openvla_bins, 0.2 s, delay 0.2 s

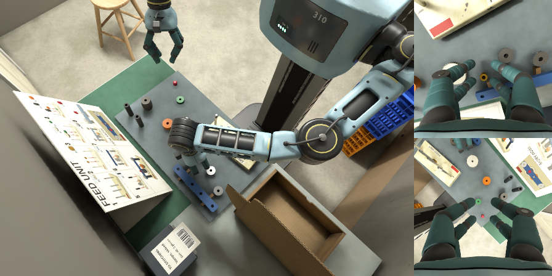R -120 -238 756, 0 71 70, -100 1 -2, 25, tips 19 -20 131, 19 21 131, -19 21 131, -19 -21 131. L -32 68 839, 12 34 93, 41 84 -36, 25, tips 19 21 131, 19 -21 131, -19 -21 131, -19 21 131. Base. Camera 847, 1 -40 -92

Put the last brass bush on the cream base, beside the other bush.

128 128 128 128 128 128 57 128 128 128 128 128 128 128 128 128 128 128 128 128 131 131 128 128 128 57 128 128 128 128 128 128 128 128 128 128 128 128 128 128 128
